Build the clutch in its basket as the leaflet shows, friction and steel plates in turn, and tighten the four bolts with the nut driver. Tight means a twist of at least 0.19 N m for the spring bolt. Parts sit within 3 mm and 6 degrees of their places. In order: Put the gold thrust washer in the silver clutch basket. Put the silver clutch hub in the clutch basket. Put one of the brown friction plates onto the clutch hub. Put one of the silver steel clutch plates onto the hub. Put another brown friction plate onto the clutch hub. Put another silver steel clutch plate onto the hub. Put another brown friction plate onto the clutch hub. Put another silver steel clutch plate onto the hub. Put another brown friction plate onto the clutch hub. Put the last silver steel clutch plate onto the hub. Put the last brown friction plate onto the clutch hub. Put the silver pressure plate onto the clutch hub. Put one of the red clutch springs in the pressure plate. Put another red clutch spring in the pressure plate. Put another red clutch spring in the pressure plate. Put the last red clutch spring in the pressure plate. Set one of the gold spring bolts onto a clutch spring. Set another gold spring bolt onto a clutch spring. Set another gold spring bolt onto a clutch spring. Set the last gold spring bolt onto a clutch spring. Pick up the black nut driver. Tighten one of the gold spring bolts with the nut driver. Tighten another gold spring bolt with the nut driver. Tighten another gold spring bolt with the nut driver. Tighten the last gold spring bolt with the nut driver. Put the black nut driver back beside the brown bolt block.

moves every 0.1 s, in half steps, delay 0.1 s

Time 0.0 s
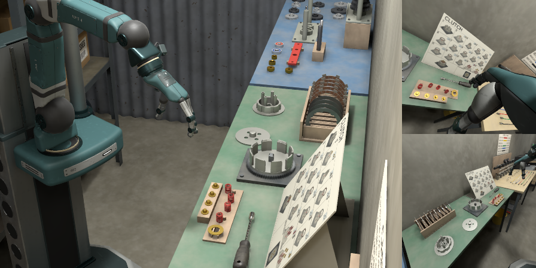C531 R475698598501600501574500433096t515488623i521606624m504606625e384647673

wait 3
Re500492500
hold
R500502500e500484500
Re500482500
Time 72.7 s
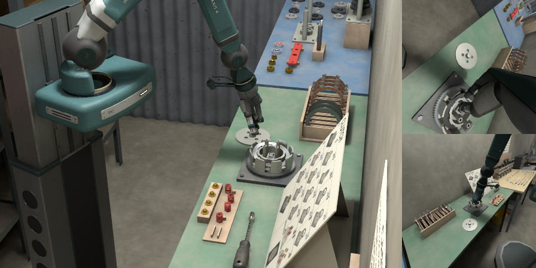C531 R529735652508586449544542579004t515533625i516561625m506544574e475599645

R515498496518578518500
R515498494515576516500
R513500494513568515500
R509502495510554512500
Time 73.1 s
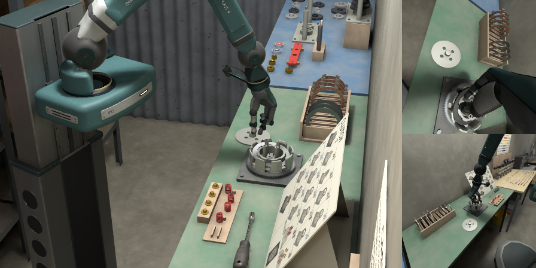C531 R531735652468590470578543546004t515533625i516561625m506544574e479603643

R505512496506540507500
R503530497503524503500
R502540499502512501500
R502534499
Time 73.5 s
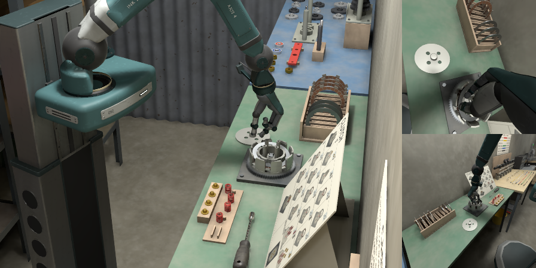C531 R532738652458589482585545528004t515533625i516561625m506544574e481605642

R500524500500500500500
R498516501
R497510503
R497504503
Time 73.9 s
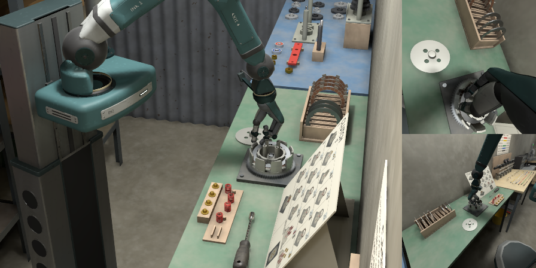C531 R532744652457589483585546526004t515533625i516560625m506544574e484609642

R497488503500498500500
R499468502
R500456500
R500454500
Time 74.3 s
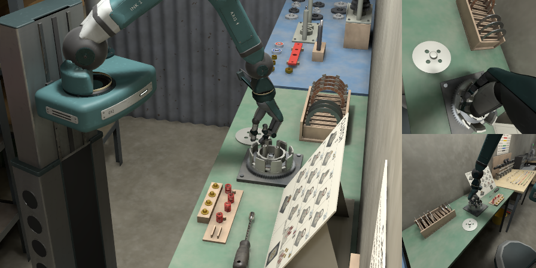C531 R532741652458589483585546527004t515533625i516560625m506544574e483608643

R500464500
R500482500
hold
hold
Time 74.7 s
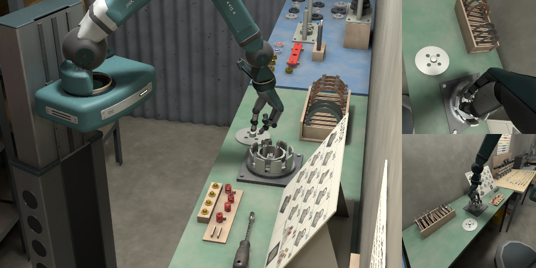C531 R532734652458589483585545527004t515533625i516560625m506544574e479603642

R509496516499492496500
R518492534500484492500
R532488560500474485500
R543486577499464482500
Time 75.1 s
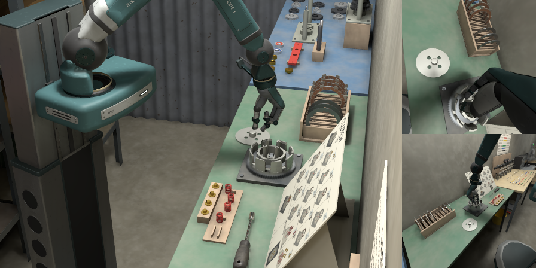C531 R535733657463591480584542533004t515533625i516560625m506544574e479603645

R552482595498456478500
R558478608499454473500
R562476615498454471500
R560478616497454470500
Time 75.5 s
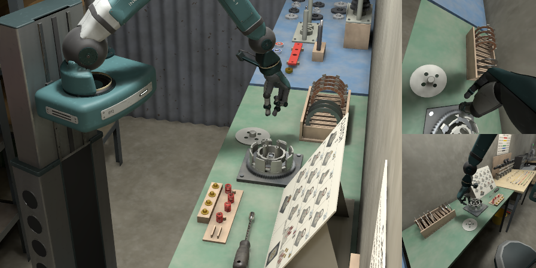C531 R545730674483594471577531555004t515533625i516560625m506544574e478605652

R560478616497456470500
R561478618499458467500
R562478615499460467500
R562480615497462468500
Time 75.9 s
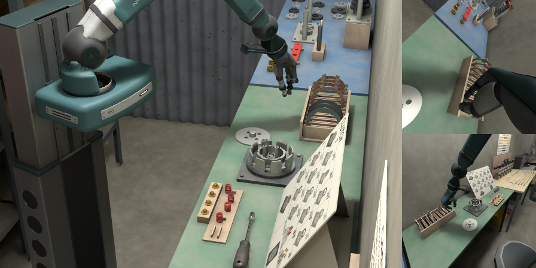C531 R559725698513594469561517578004t515533625i516560625m506544574e479610662

R562480613497464468500
R562480613496464466500
R558482606497468468500
R552486595497474470500
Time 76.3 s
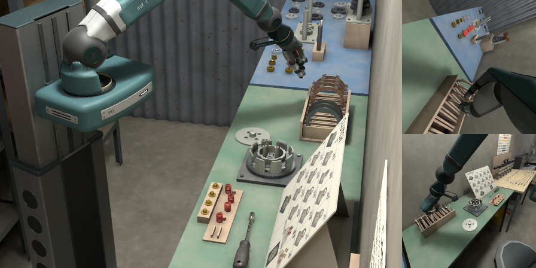C531 R574720725544586475538507592004t515533625i516560625m506544574e482622673

R547494576499480475500
R544506552499486482500
R543526525501494487500
R541542505500500494500
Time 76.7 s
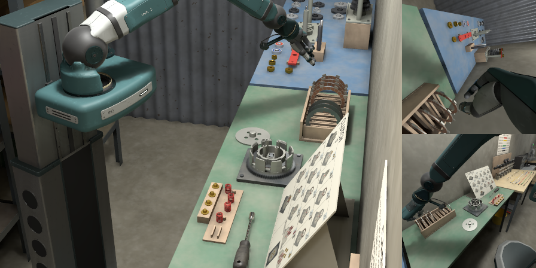C531 R585720739560578481526504596004t515533625i516560625m506544574e485635678

R536542494501502498500
R527534492502504499500
R515520494
hold
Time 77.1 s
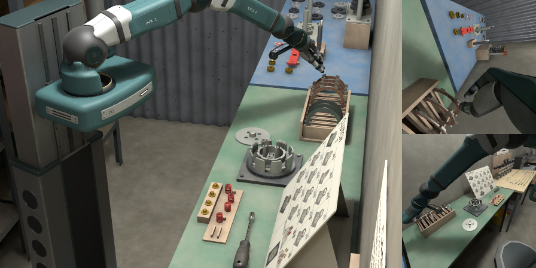C531 R591727738560577480528503596004t515533625i516560625m506544574e488643678

hold
hold
R508508498
R515518496
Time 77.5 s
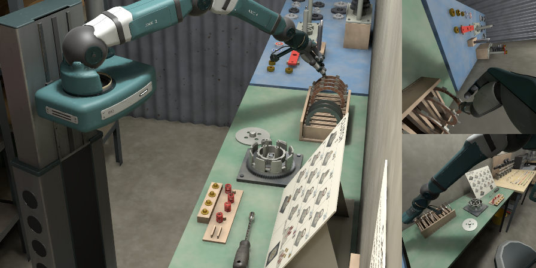C531 R592728738561577480529502596004t515533625i516560625m506544574e488646678

R519524493500502500500
R515520496
R508512498
hold
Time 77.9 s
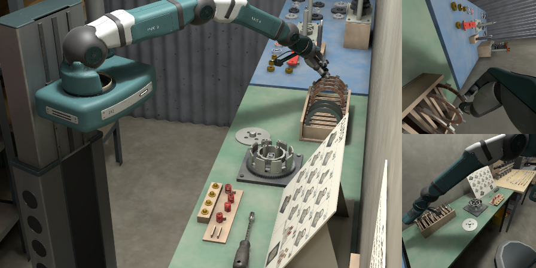C531 R595733737560577479530503595004t515533625i516560625m506544574e490651677

hold
hold
Rt500506500i500495500
hold
Rt500506500i500495500
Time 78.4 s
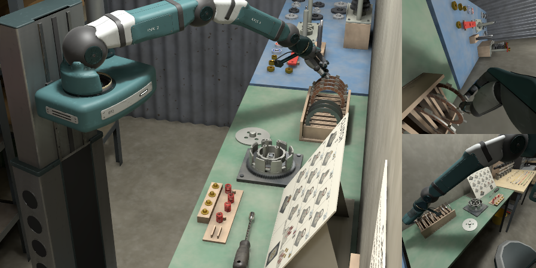C531 R595733737560577479530503595000t515536625i516558626m506544574e490652677

Rt500506500i501494500
Rt500505500i501495500
Rt501504498i501496498
R502498499t501507496i501492496m501500497
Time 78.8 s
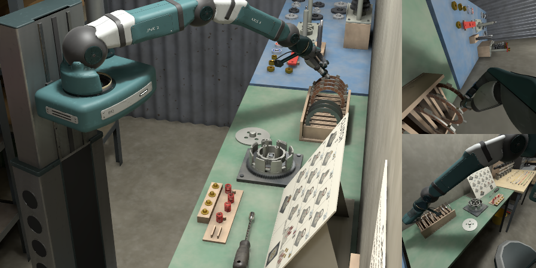C531 R595733737560577479530503595000t515540625i516555626m506544574e490652677

R502494499t502511495i502490495
R500482500m500500497
R499466498t501512496i502490496m500500497
R498448499t501511497m500500497
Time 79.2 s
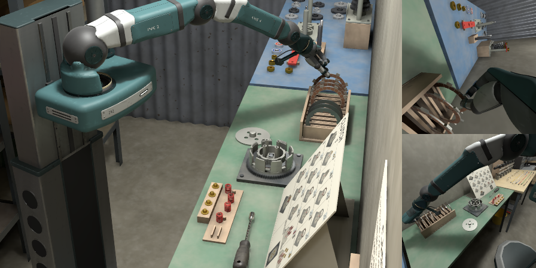C531 R596730737561577479530502595000t516540624i517553625m506544571e490651677

R496432499m500500497
R483426505500498500500
R462426511500496500500m500500497
R442434515500494500500
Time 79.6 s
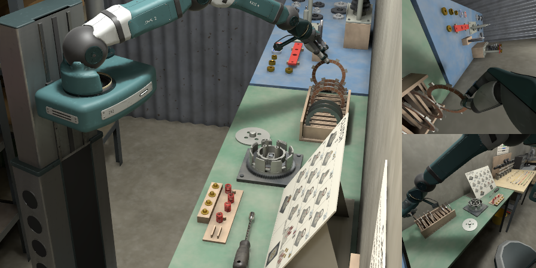C531 R593717738561577480529502596000t515541624i517554625m506544567e488641677

R428444518498492501500
R425456513496490501500m500500497
R430468501493488498500
R437486476484484494500
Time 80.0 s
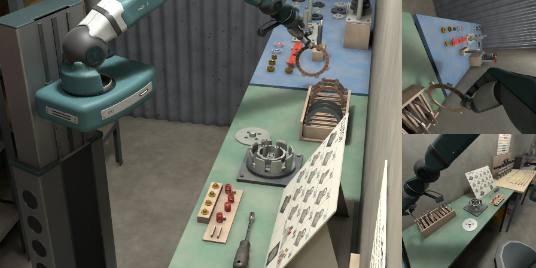C531 R579706741563576483522504597000t515541624i517554625m506544564e480622676

R446504449474478489500
R447518424465472485500
R443528404455466482500
R437532389449460481500
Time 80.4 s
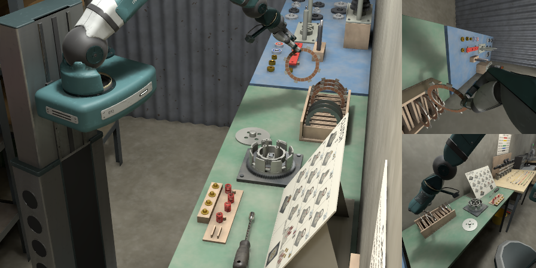C531 R567707729573566481506522597000t515541624i517554625m506544563e473610672

R435532383449460481500
R434532379449458481500
R436532379449458481500
R436532377448460486500
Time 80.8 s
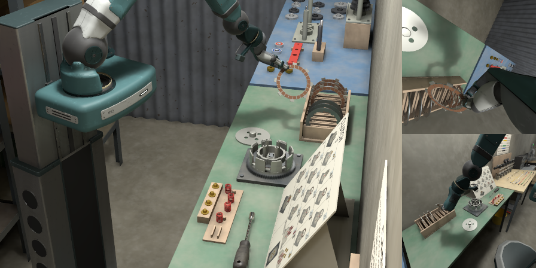C531 R554712706587547485485555582000t515541624i517554625m506544563e468601664

R437532375449462488500
R438532376451462487500
R439532376451462489500
R441534375453466489500
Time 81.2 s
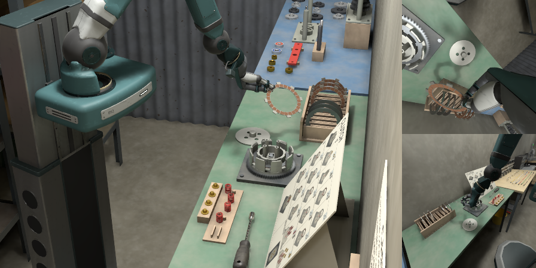C531 R541718682594533497473582551000t515541624i517554626m506544563e466596657

R447540374457470487500
R456544382463478486500
R467546393470486482500
R478540415477492484500
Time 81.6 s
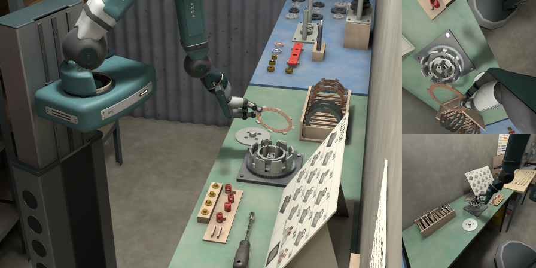C531 R530726659597524507475595520000t515541624i517554626m506544563e471597649

R486532437484496488500
R493518460490500493500
R496508478495500495500
hold
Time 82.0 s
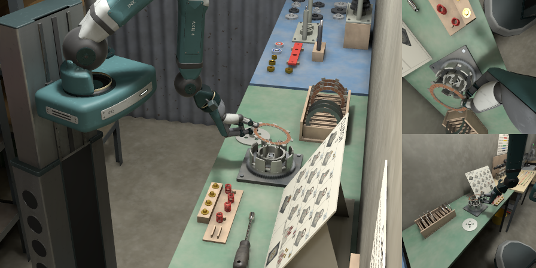C531 R528731648598517509482598510000t515541624i517554626m506544563e480605645

hold
hold
hold
R504512499498502509500
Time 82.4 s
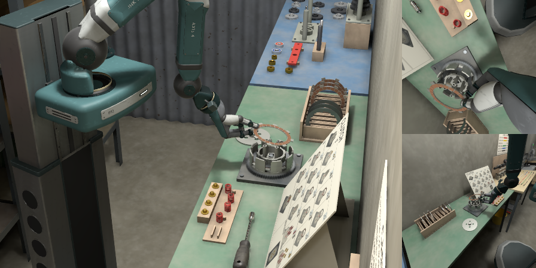C531 R528731648598516508483598509000t515541624i517554626m506544563e480605644

R506524500497500520500t502510496m500501500
R506528500497500520500
R504526501498500513500
R502524499
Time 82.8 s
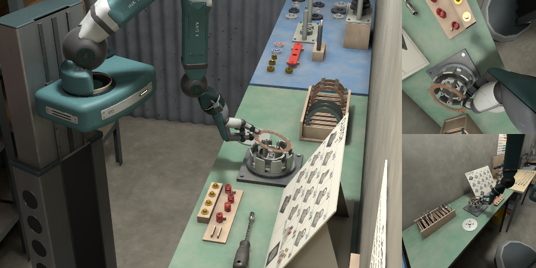C531 R529737648596528508472596508000t516541624i517554625m506545563e481606644

R502522499
R502520501
R501516502
hold
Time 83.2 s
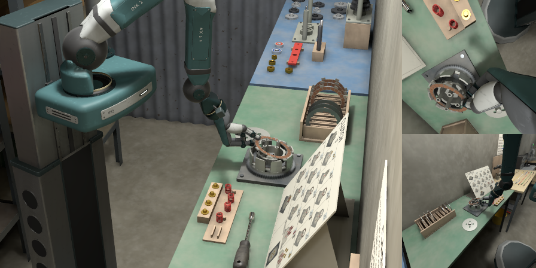C531 R529741648596528508471595507000t515541624i517554625m506545563e484609645

R500504500
hold
hold
Rt502507498i501491497
Rt501502499i500497499
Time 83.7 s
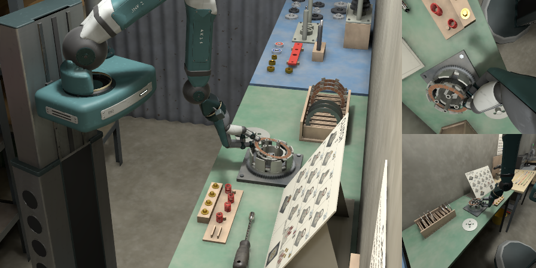C531 R529741648596528508471595507000t515541624i517554626m506545563e485610645

Rt500499500i500501500
Rt500497500i500503500
Rt500495500i500505500
Rt500494500i499506500m500498503
Ri499504500m500499504
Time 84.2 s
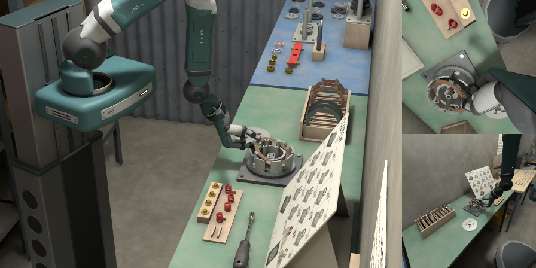C531 R529741648596528508471595507000t515536624i517558625m506544564e485610645

Rm500499508
R498500501i498503500
R493498504i498504500m500500503
R486496508500498500500m500500502
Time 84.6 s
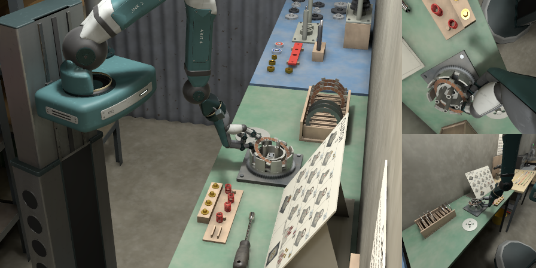C531 R529741648596528508471595507002t515533624i516559625m506543571e484610645

R479492512500496500500i499504501m500500502
R475488513500496500500i499504501
R476482511500496500500i500501500m500500502
R482476509500496500500i500499500
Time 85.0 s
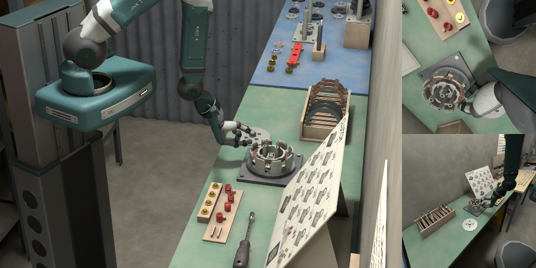C531 R524739650595529510471595507004t515533624i515563626m507543573e483608646

R489482505i500498500
hold
hold
R500500500
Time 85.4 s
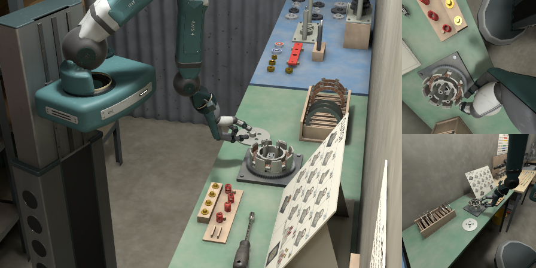C531 R523736651595529512471595506004t515533624i515561626m507543574e480605647

hold
hold
R513496511507508502500
R528490525518516503500
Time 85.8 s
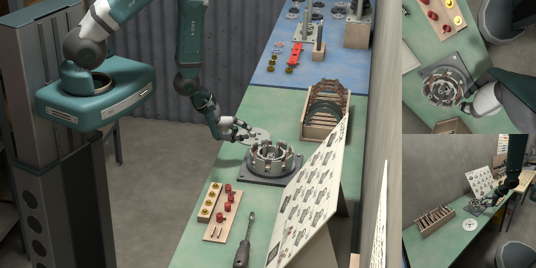C531 R523736652595529510470595509004t515533624i515561626m507543574e480605647

R547482541527528507500
R562476555536538508500
R576470568545550512500
R584468576550556515500
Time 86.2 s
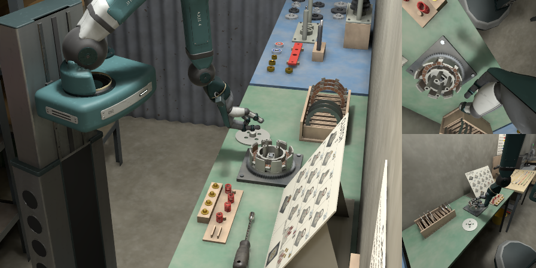C531 R533733660594533496470589534004t515533624i515561626m507543574e477602650

R587466579551560517500
R587466577551560517500
R587464577551562517500
R586466575549562517500
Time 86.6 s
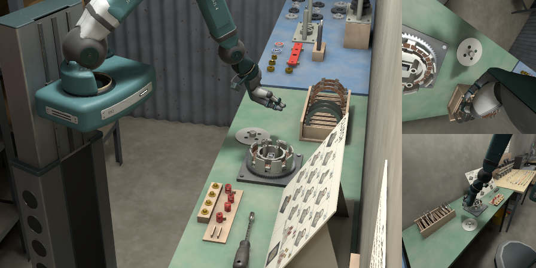C531 R551726674582550472484567573004t515533624i515561626m507543574e474602654

R584466576549562517500
R583466572549562517500
R579468567544560516500
R571474559540554516500
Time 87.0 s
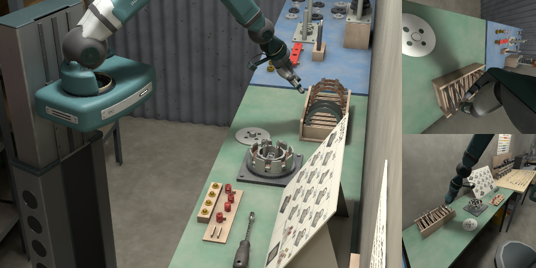C531 R568720689557572461516538591004t515533624i515561626m507543574e478607658

R561486545532544512500
R551502531525534507500
R542526515516522504500
R536546502506510500500
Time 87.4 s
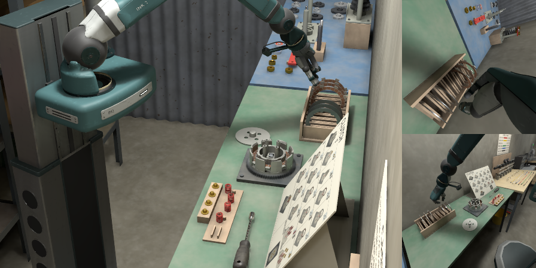C531 R580719697539584463540521589004t515533624i515561626m507543574e484616661

R528548496501504498500
R519538494
R507520496
R502506499
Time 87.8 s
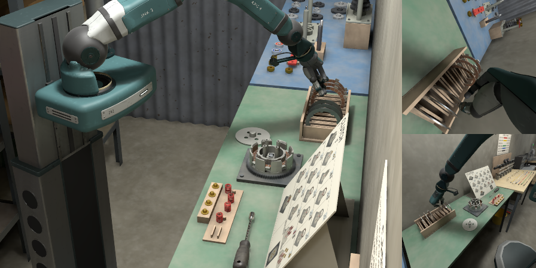C531 R585728697538585463543520588004t515533624i515561626m507543574e489625662

R500502500500500500500
R500500500
hold
hold
R505512496
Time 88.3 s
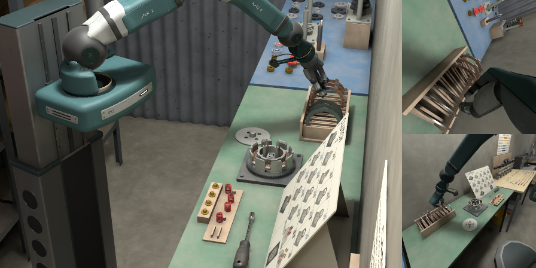C531 R585728697538585463543520588004t515533624i515561626m507543574e489626662

R511524495500502500500
R513528494
R511522495
R506512498
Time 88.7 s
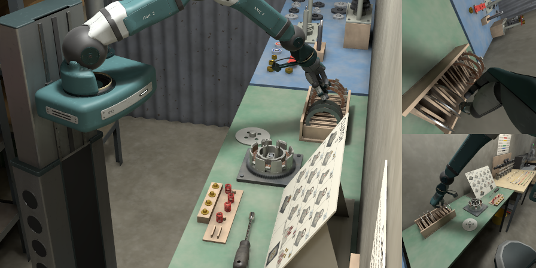C531 R587733696537585462544520588004t515533624i515561626m507543574e491630662

R502506499
hold
hold
Rt500504500i501495500
